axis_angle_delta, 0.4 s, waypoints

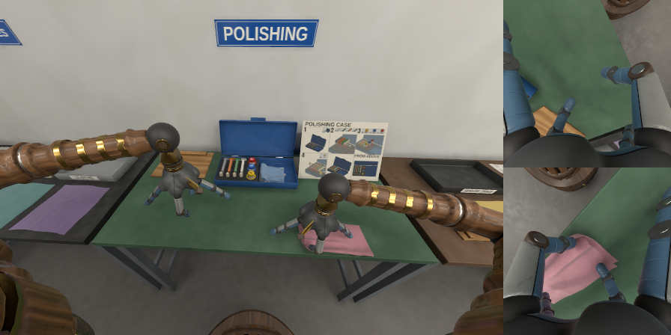R 442 -210 868, 1 0 -100, 100 -1 1, 62, tips 0 -42 178, 144 0 159, 0 40 178, -146 0 157. L 502 257 977, 0 0 -100, -99 -14 0, 78, tips 0 49 179, 146 0 157, 0 -49 178, -146 0 158. Base. Camera 119 4 1499, 75 3 -66, 4 -100 0

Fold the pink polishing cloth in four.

right position: -0.5 0.0 -0.4; rotation: 0.12 0.89 0.44 0.1; gripper: 8.8; thumb: 0.0 -0.9 0.1; index: 0.3 0.0 -0.2; middle: 0.0 1.0 0.1; ring: 0.0 0.0 0.1
left position: 0.0 0.0 0.0; rotation: 1.00 0.07 0.03 0.1; gripper: 7.8; thumb: 0.0 0.0 0.0; index: -0.1 0.0 0.1; middle: 0.0 0.0 0.0; ring: 0.0 0.0 0.0
base: 0.0 0.0 0.0
